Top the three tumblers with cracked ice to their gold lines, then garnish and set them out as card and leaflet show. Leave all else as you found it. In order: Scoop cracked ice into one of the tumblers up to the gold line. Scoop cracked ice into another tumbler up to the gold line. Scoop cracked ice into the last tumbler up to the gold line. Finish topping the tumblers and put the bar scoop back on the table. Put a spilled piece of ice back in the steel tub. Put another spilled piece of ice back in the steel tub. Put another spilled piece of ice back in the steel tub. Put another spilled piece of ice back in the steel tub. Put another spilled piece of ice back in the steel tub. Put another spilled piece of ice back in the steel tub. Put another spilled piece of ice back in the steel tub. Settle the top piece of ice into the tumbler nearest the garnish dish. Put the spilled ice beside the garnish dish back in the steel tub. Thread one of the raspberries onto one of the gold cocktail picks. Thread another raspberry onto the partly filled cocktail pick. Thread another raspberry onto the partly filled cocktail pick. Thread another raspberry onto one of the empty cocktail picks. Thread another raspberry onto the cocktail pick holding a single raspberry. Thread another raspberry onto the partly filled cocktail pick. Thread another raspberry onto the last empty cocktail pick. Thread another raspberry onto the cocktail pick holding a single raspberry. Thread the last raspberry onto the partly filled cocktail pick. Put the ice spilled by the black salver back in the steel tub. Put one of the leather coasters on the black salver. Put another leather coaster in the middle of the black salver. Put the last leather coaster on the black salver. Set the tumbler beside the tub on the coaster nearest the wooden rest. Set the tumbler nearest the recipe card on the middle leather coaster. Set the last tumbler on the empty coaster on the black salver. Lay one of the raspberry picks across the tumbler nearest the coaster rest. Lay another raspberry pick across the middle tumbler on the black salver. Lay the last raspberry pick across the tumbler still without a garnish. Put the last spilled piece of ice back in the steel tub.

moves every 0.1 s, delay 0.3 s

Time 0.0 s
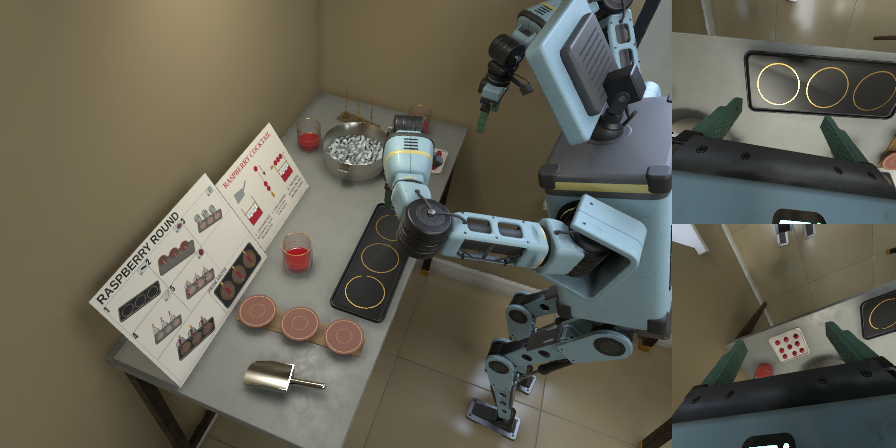C547 R611718554500600500449500414110e679640584 L544739497500600500448500414110e545688420

hold
L501495499
L503488497
L506475493
L509462489
L512454486
Re500500500 L515451484499501500500e506475491
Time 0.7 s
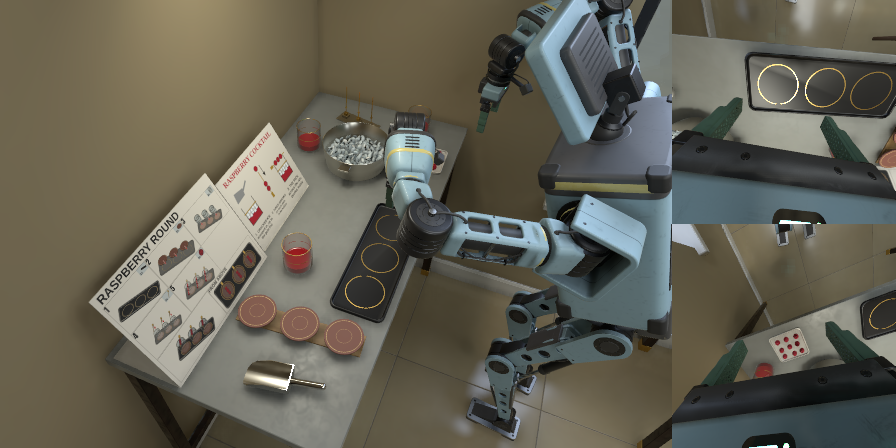C547 R611718554500600500449500414110e679640584 L544737497500600500448500414110e545687420

L515451483e507475491
L515454483e510471487
L512463486e510474487
L508474489501500499500e507484490
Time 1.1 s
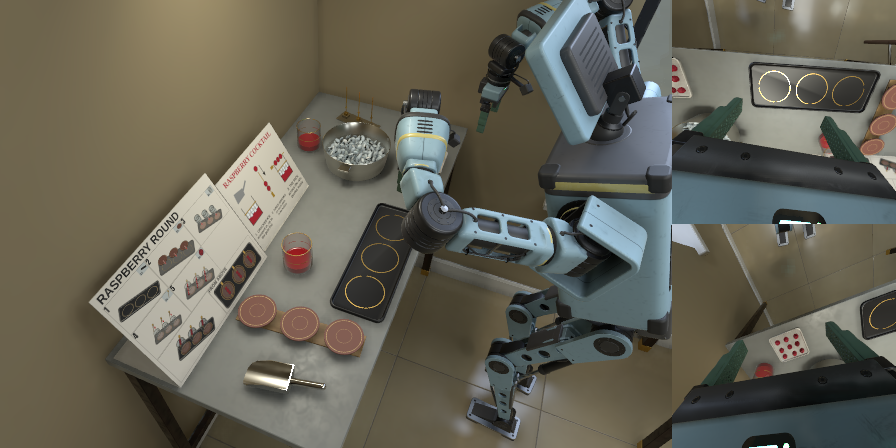C547 R611718554500600500449500414110e679640584 L549718491500600500448499415110e547678415

L504486494
hold
hold
hold
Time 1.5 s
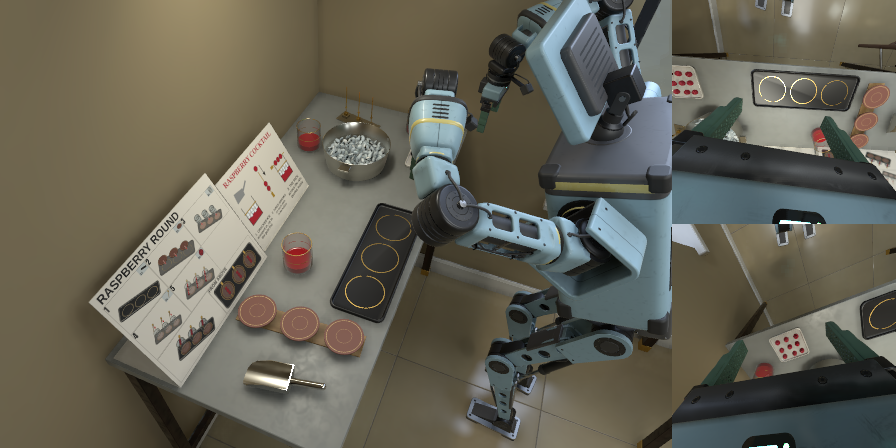C547 R611718554500600500449500414110e679640584 L555700484500600501448501415110e551668411

L500500500
R500496500 L500496499500500501500e498503502
R501487500501500501500e503489498 L501487499e496505506
R501478499e505480496 L501477499500500501500e497501508
R501473499500500501500e505476495 L501472499501500501500e500497508
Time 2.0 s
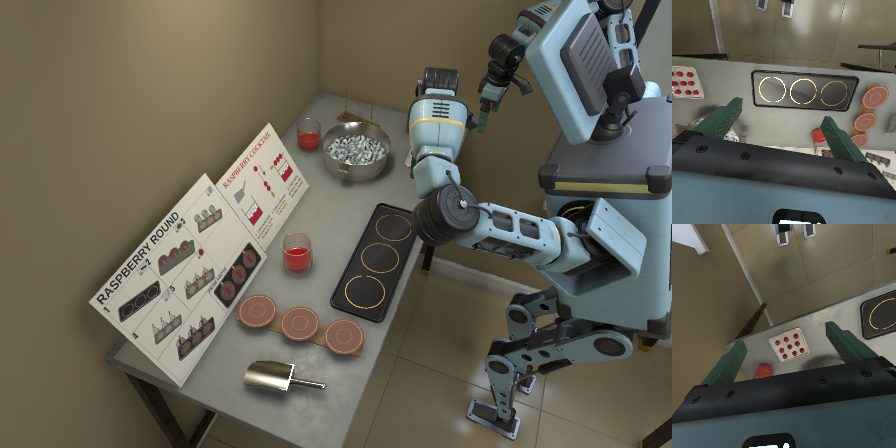C547 R611718554500600500449500414110e679640584 L555700484500600500448500415110e551667410

R501472500500500501500e505478496 L501472499e503493508
R500477500e503482498 L500478500e505491507
R500483500e500486499 L499484500e507489504
R499490501499500499500e497489499 L498491501499500499500e509488500
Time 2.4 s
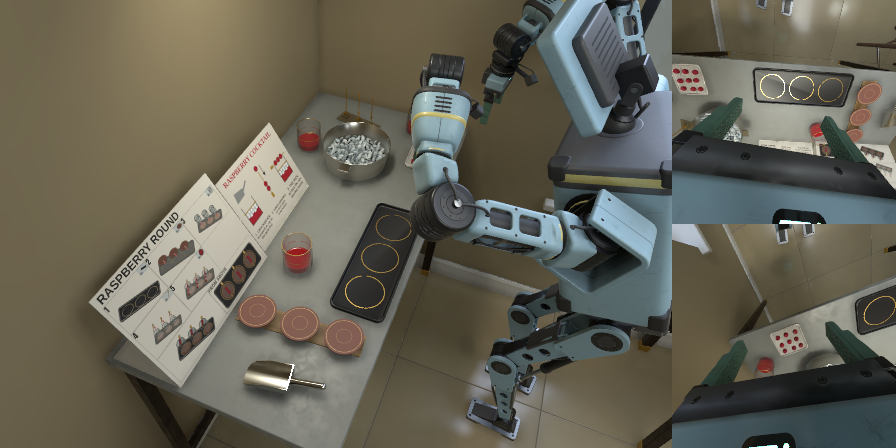C547 R612709554498600501449500414110e682633583 L555690484498600501448500415110e550667413

R498500501499500498500e494496501 L497501502e506495500
R498505501 L498506502499500499500e502500500
hold
R500497500500500500500
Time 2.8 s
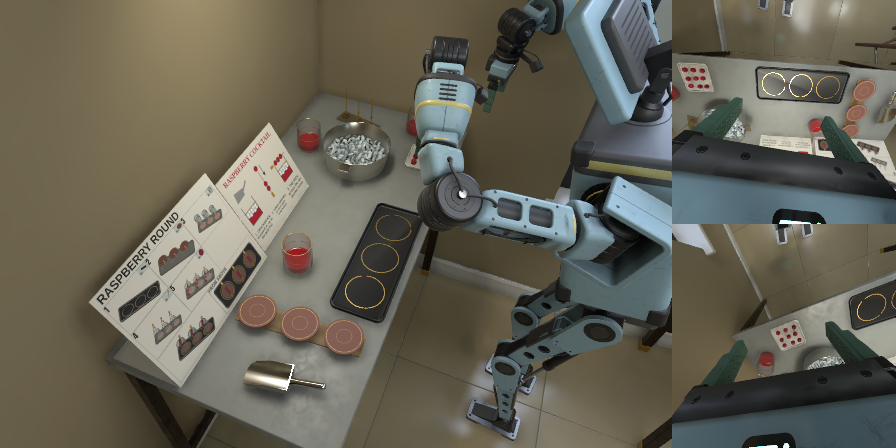C547 R612701554498600501449500414110e682626582 L555682484499600501448500415110e553662415

hold
hold
B502501504
B505503513
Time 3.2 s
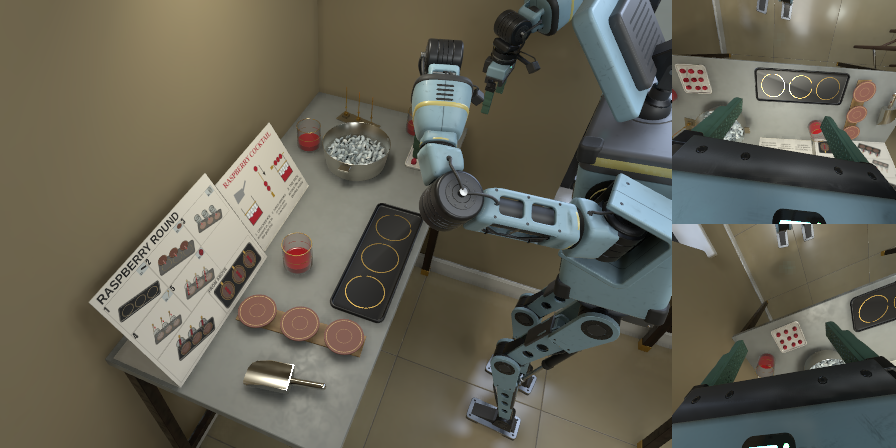C547 R611702554500600500449500414110e681626582 L555684484500600500448500415110e554663415

B509505523
L498500499 B512508532
B516511540
B519513548
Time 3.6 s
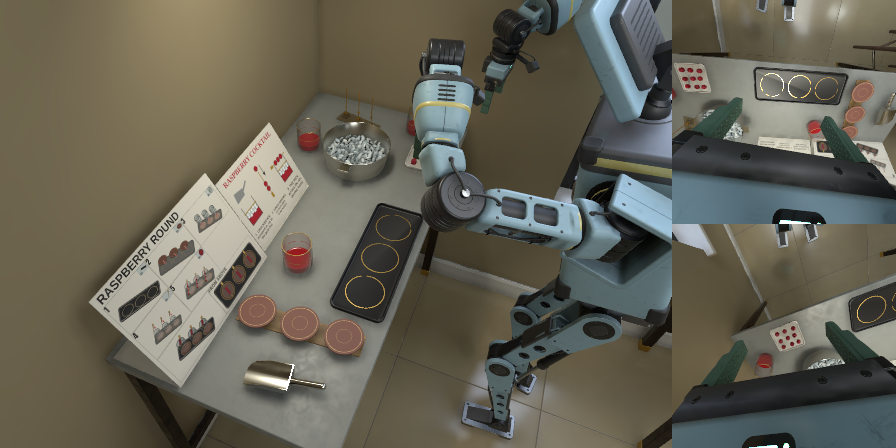C547 R609702553500600500450500413110e678626582 L554683482500600500449500414110e554662413

B522514556
B524516562
B526517568
B527519572
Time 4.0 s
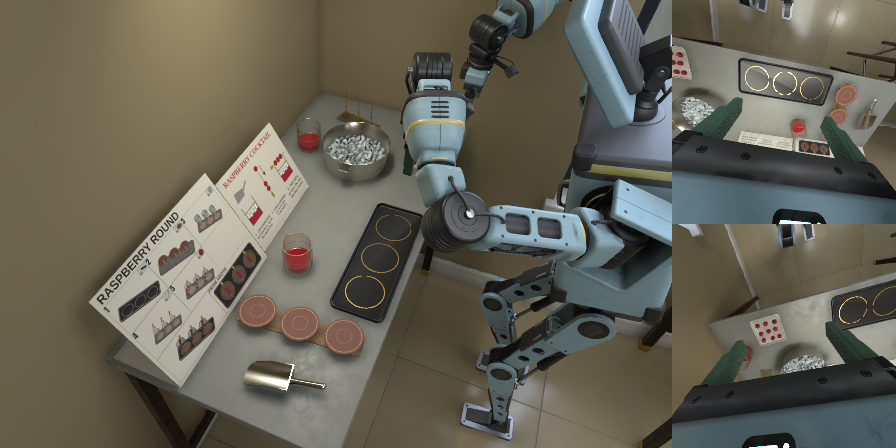C547 R591702544500600500461500408110e656626582 L544683467500600500460500408110e553662398

B529520576
R500500499 B530521578
B530521579
B530521578
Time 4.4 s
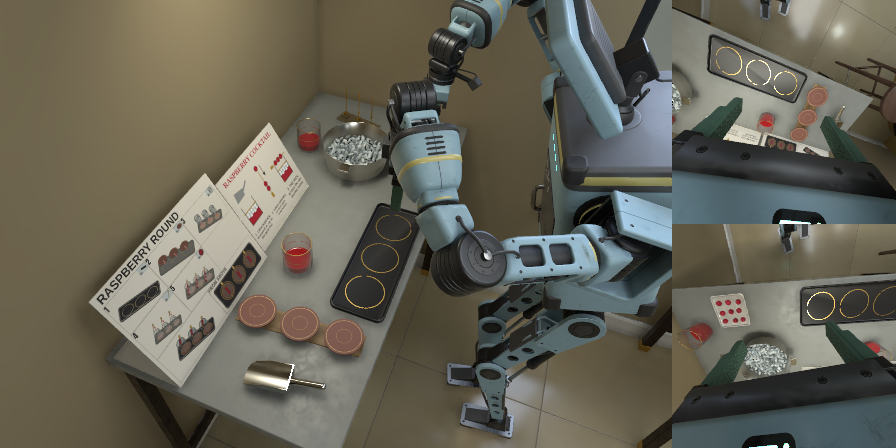C547 R562702525500600500481500402110e619626574 L533683440500600500480500402110e556662374

B529520577
B528520575
B527519572
B525517567
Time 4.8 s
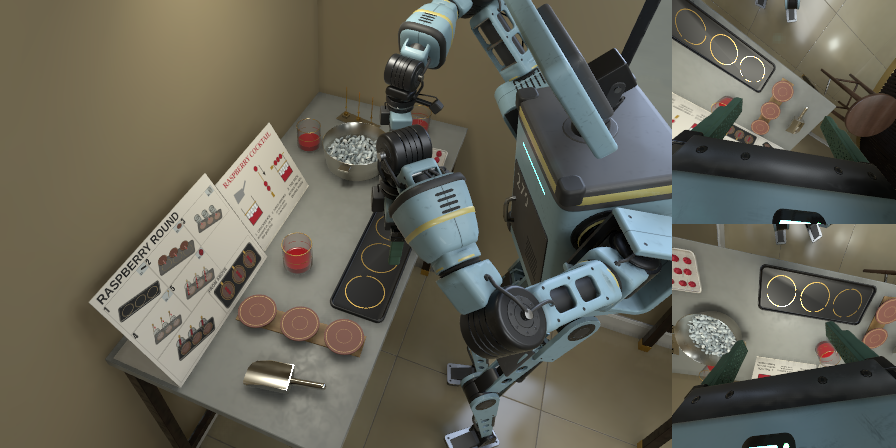C547 R535702495500600500505500400110e578626556 L527684405500600500504500400110e565662347

B523515560
B521514554
B518512546
B515510538
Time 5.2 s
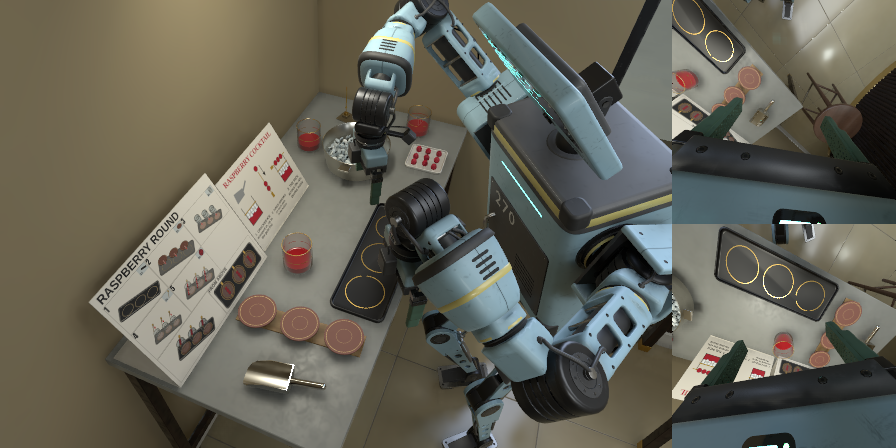C547 R517702462500600501527500404110e545626532 L529684373500600500526500403110e579662324

B512507529
B508504520
B504502511
hold
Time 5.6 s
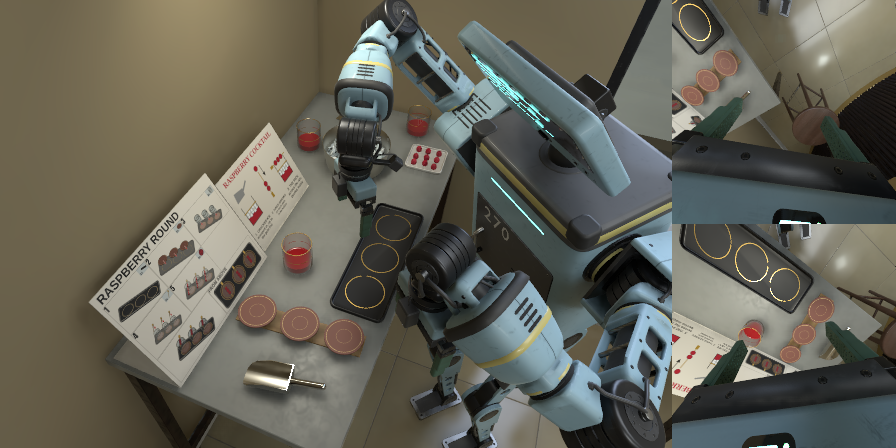C547 R510702440500600501540500408110e527626512 L534684354500600500539500408110e591662312

hold
hold
hold
hold
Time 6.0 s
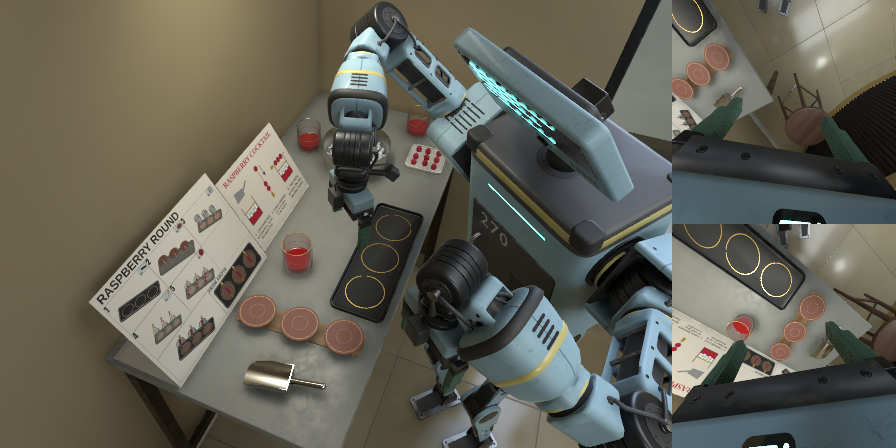C547 R508702432500600500545500411110e523626506 L537683347500600500543500410110e595662309

R499494504500500500497e498505509
R499485511e497509517
R497475520500501500497e498513527
R495465527500501501494e505508530
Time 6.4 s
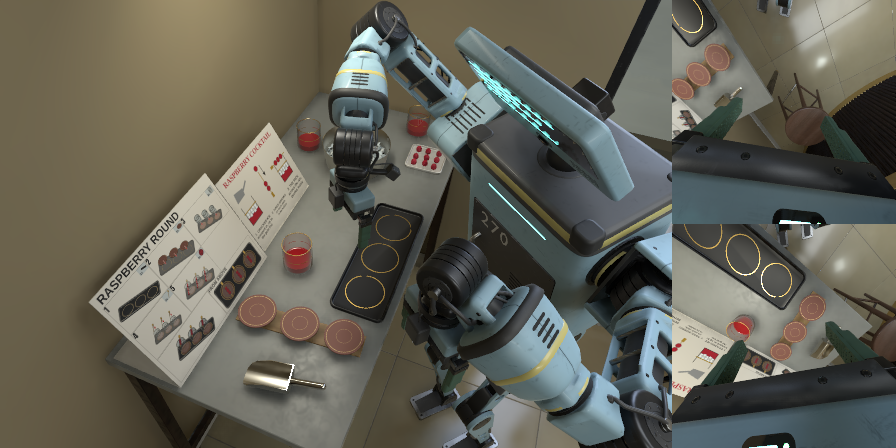C547 R508702432500600500545500411110e523626506 L537683347500600500543500410110e595662309

R494462532500501500500
R495459534499501500496
R497464538500501500500
R498467541500501501497
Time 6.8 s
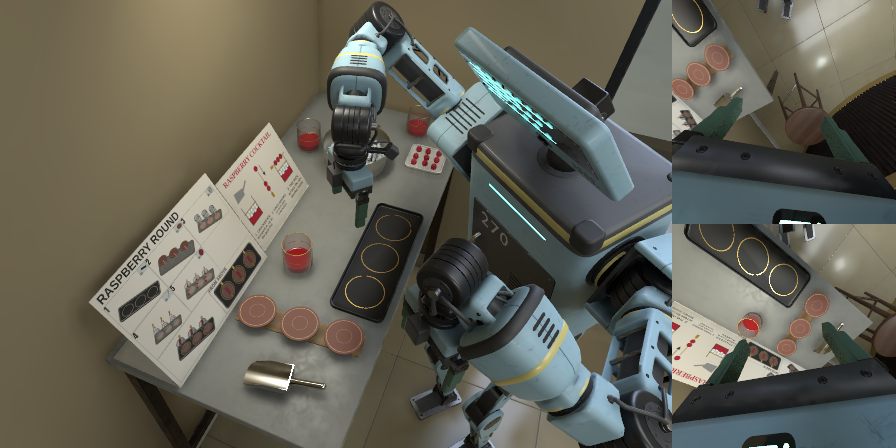C547 R507692440499600500544500410101e523631516 L537684347500600500543500410110e594663309

R498470544500501501500
R498473546500502501496
R498478548
R498482550501501500496e518513529
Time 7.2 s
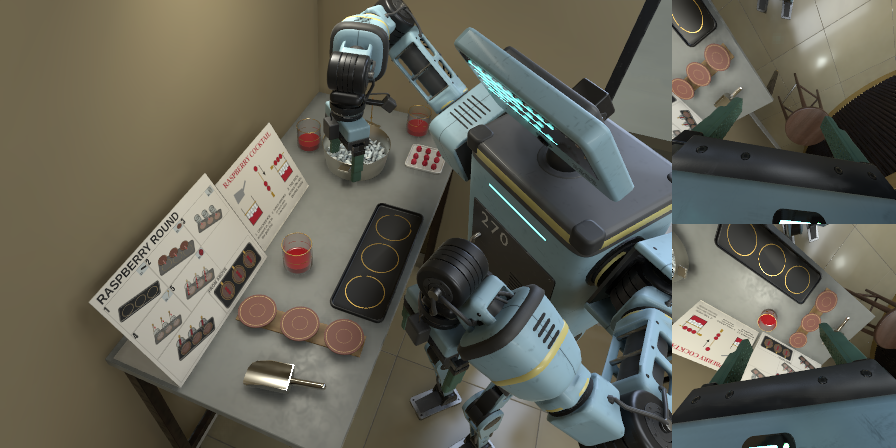C547 R505677454498600499542500409094e530632531 L537683347500600500543500410110e595662309

R497488552500502501500e523511528
R497493552500502501497e525512527
R496500553500502501500e522516525
R493504552500502501495e520520524
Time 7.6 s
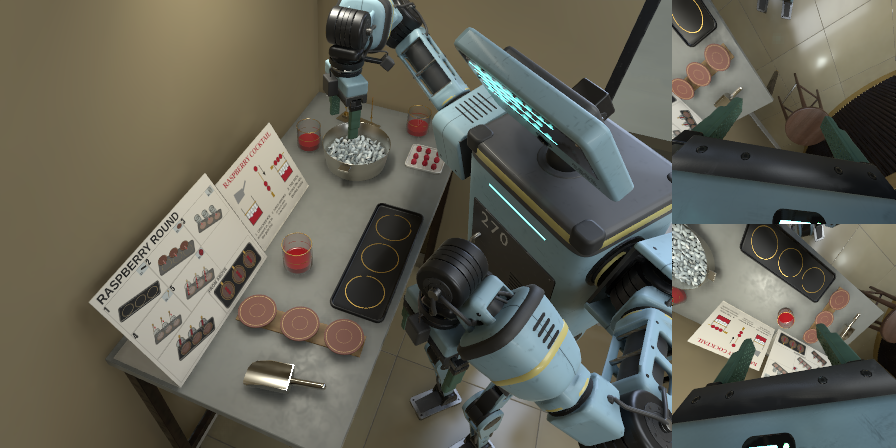C547 R504665475497600498540500408086e537638544 L537683347500600500543500410110e595662309

R491511551500502501500e517523522
R488518548500503501496e512528519
R486523543500503502500e508530516
R484529539501502501496e506530513
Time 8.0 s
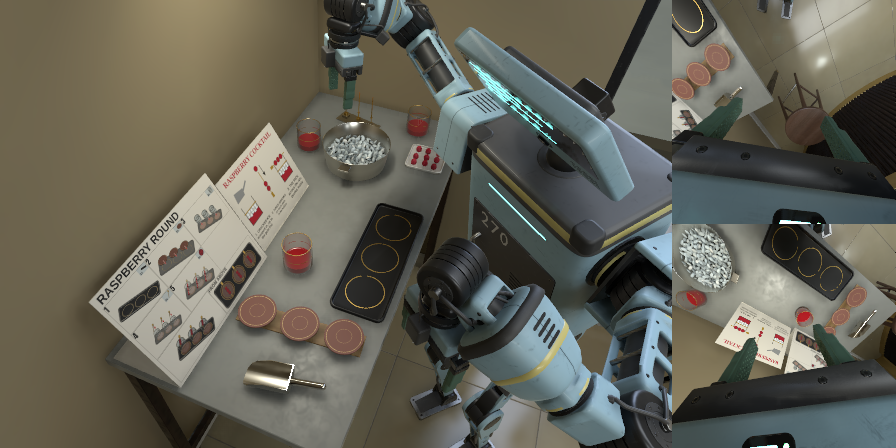C547 R502663498495600497537499407078e547645556 L537683347500600500543500410110e595662309

R483530531501502502500e503529510
R482532523501503502500e504520507
R480534517500503501496e512500505
R477539514500503501500e512492503
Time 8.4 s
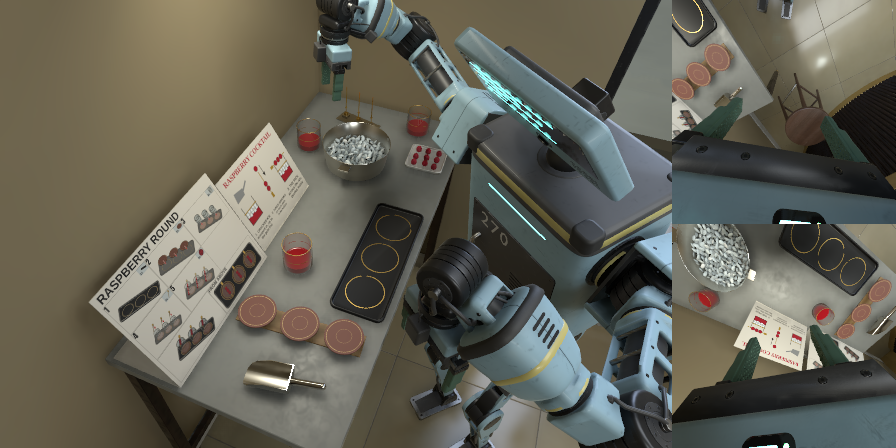C547 R495673521493600497533499405070e551659563 L537683347500600500543500410110e595662309

R474542509500503502496e503499501
R472545501500503502500e492510499
R471546493500503502497e484518497
R471543485500504503500e477526494
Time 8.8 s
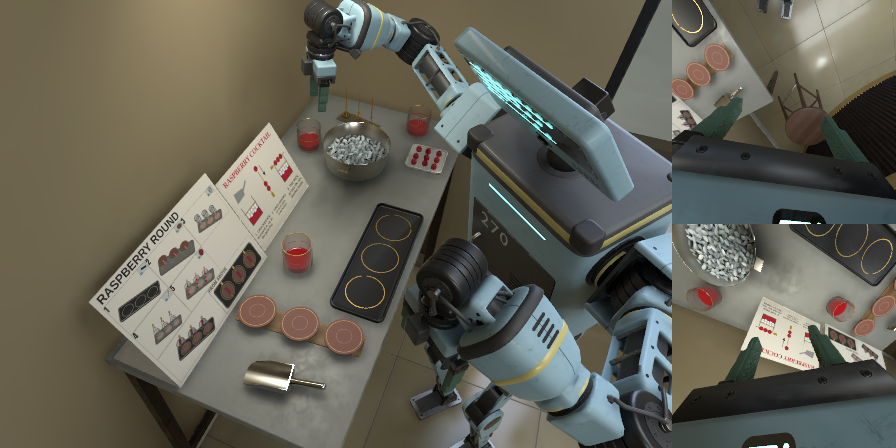C547 R487688529491600497529500404066e554662566 L537683347500600500543500410110e595662309

R473540478500504502496
R474538472500503502500
R475535467500503502497
R478532463500503502500
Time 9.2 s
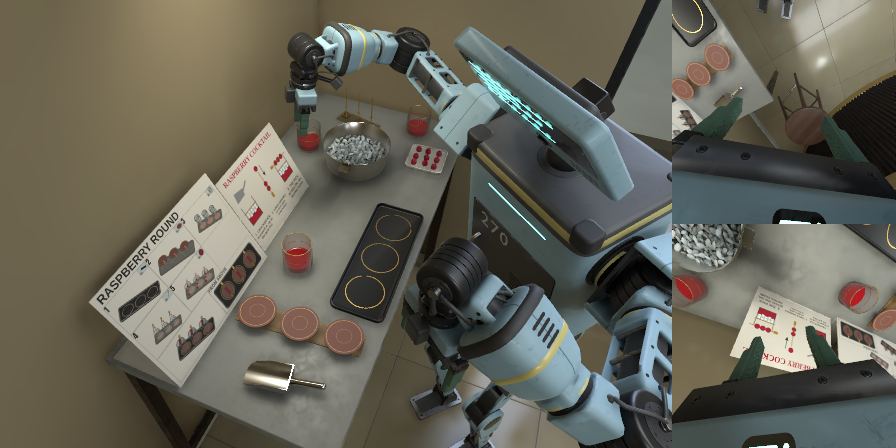C547 R476705528489599497525500403059e547670564 L537683347500600500543500410110e595662309

R480529459500502502497
R482526456500502502500
R484523454500503502497
R487520452500503502500
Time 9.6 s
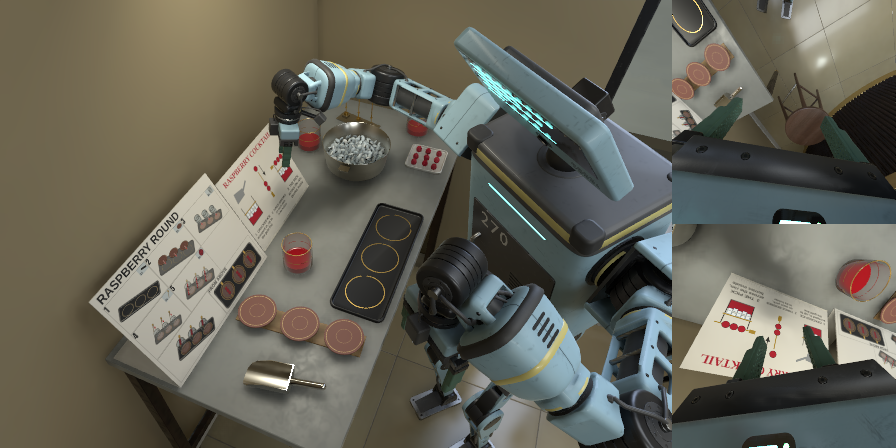C547 R464724513486599497519500402052e533692555 L537683347500600500543500410110e595662309

R489518450500503502497e480515468
R491515449500503502500e481508469
R493513449500502502500
R496511448500502502500
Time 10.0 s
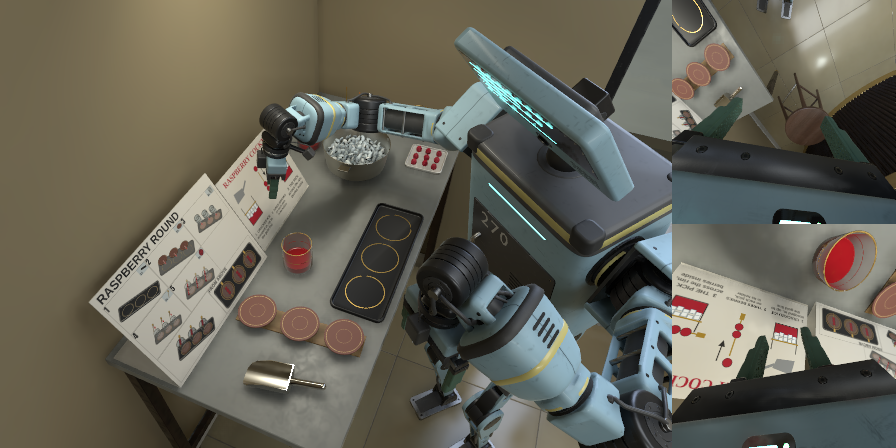C547 R457734493483599497515500401046e522705540 L537683347500600500543500410110e595662309

R499509447500503502496
R501508447500503502500
R503507447500503502500
R506505448500503502500
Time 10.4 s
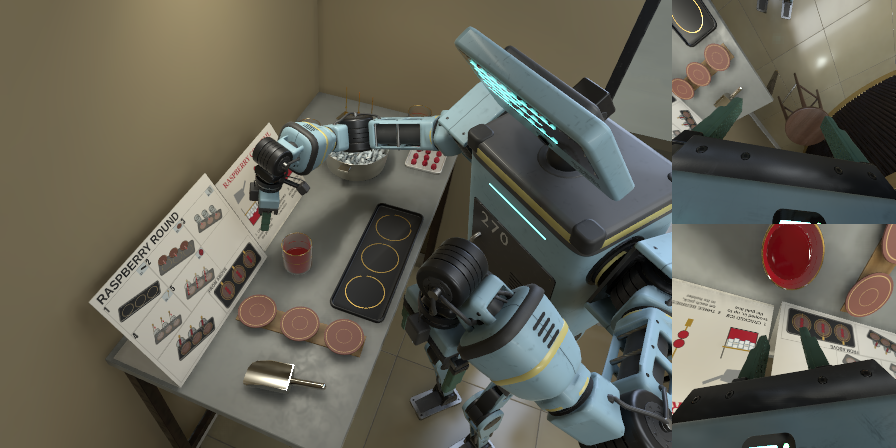C547 R454741470481598498511500401043e514709525 L537683347500600500543500410110e595662309

R508504448500502502497
R510503447499502502500e493499463
R512503448499503502500
R514503449500503503500
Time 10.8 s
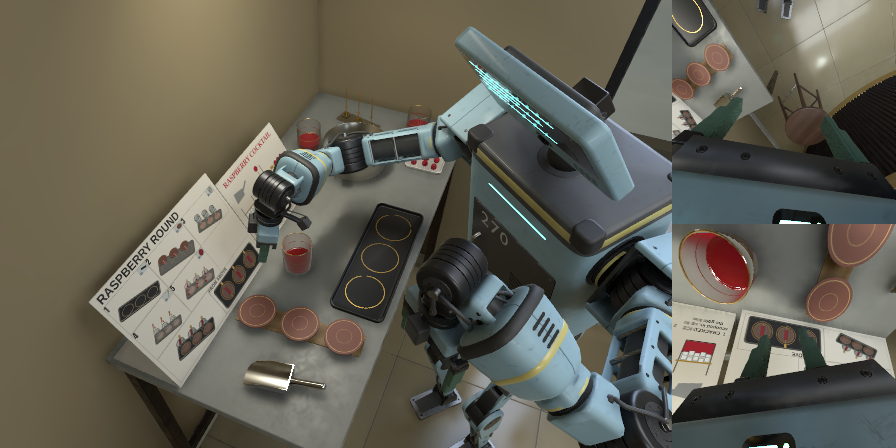C547 R455744449479598499507501400039e509712507 L537683347500600500543500410110e595662309

R516503449500503502500e498494461
R518504450500503502500e499492462
R520504451500504502500e503496460
R521507452500504502500e506497459
